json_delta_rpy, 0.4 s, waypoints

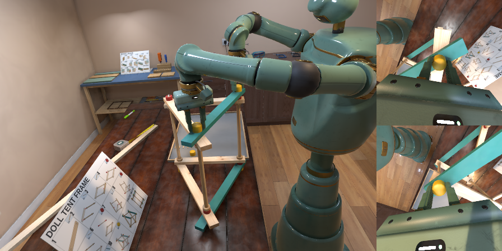R 392 39 445, 0 0 -100, 75 66 0, 31. L 536 357 443, 0 0 -100, 94 35 0, 32. Base. Camera 430 1043 825, 17 -86 -48, -99 -12 -12

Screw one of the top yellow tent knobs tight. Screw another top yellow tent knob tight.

{"right": {"position": {"x": 0.5, "y": 0.3, "z": -1.4}, "rotation": {"roll": 0.0, "pitch": 0.0, "yaw": -53.0}, "grip": 0.00}, "left": {"position": {"x": 0.5, "y": 1.1, "z": -1.6}, "rotation": {"roll": -0.1, "pitch": 0.0, "yaw": -52.2}, "grip": 0.00}, "base": {"forward": 0.0, "left": 0.1, "turn_left": 0.0}}
